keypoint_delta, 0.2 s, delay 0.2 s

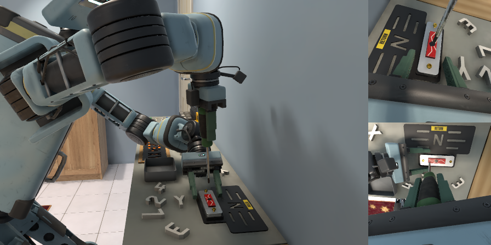R 55 188 712, 5 100 6, 37 4 -93, 29. L 56 357 735, 10 56 -82, -99 0 -12, 56. Base. Camera 381, 0 22 98, 100 1 0

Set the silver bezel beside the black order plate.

R484495395537493505516494559 L506478452496534528496534527 B500500500
